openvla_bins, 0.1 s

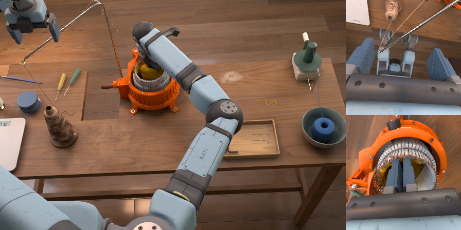R -57 -187 1442, 20 42 89, 68 59 -43, 6. L -374 -220 1120, 6 55 84, 100 -5 -4, 94. Camera 2021, -6 -55 -84

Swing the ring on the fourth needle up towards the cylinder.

128 129 127 128 128 128 19 128 128 128 128 128 128 255
